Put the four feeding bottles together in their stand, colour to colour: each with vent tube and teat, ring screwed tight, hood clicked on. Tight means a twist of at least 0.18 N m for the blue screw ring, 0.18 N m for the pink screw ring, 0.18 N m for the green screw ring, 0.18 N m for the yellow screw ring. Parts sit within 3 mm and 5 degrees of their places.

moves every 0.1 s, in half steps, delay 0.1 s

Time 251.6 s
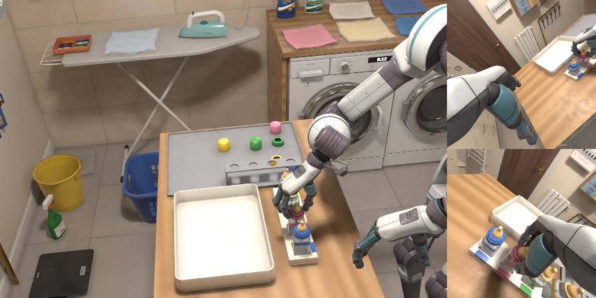C537 R544789542502600498400502490042t515527652i531589655m506590654e593781649 L582731439500600500599500486119t521514652i530370654m506370654e713711408

R497504501504512501500t512518497
R499504502
Rt513517497i498491498
Rt506508499i499496499m500498499
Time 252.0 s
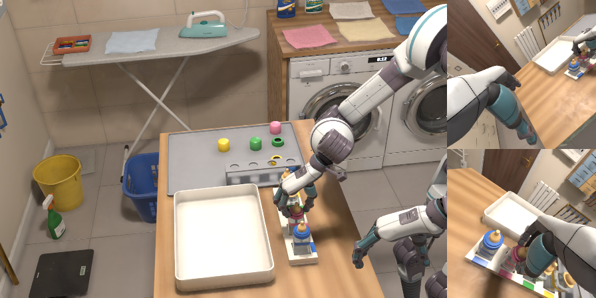C537 R544789542501600499400501494042t515527653i532589654m506590654e592781647 L582730439500600500599500486119t521514652i530370654m506370654e713711408

Rt499500500i499500500m500501500
Rt499499500i500501500
Rm500501500
Rt501500500i500501500m500501500
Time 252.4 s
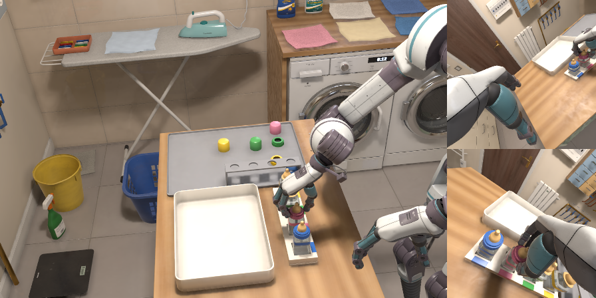C537 R544789542501600500400501495045t513524652i531590654m506591654e592781647 L582731439500600500599500486119t521514652i530370654m506370654e713711408

Rt501499500i500502500m500502500
Rt502495500i500506500m500505500
Rt506494500i499505500
Rt507496500m500502500
Rt505500501i499500500
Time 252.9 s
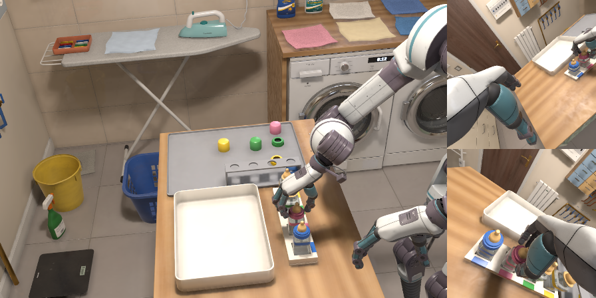C537 R544789542501600500400501495054t515521653i531595655m506595654e592781647 L582731439500600500599500486119t521514652i530370654m506370654e713711408

R500486500t503498501i499503500m500502501
R500464500
R500442504t501498500
R500434511500498500500m500501500e471476493
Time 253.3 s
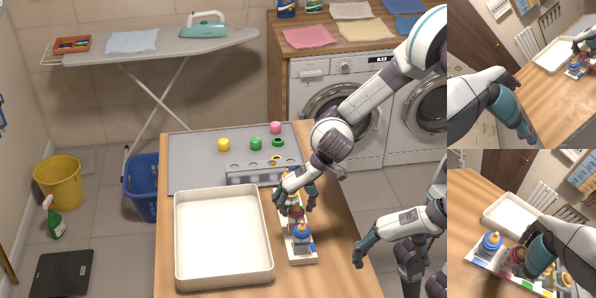C537 R544786542501600500400501496059t521518653i530597655m506597655e591780646 L582730439500600500599500486119t521514652i530370654m506370654e713711408

R500442539502492501500
R499462575503486499500
R499478603501480498500
R498486613498478499500
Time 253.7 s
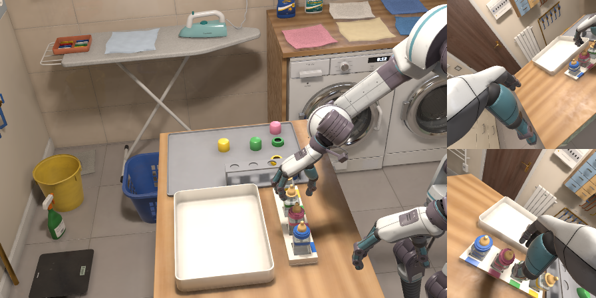C537 R544774553501600501401501488060t521517653i530598654m506598655e589774658 L582731439500600500599500486119t521514652i530370654m506370654e713711408

R499490613500478500500
R500492611501478498500e541450640
R498494611501478498500e548438643
R498498613500480500500e558428644
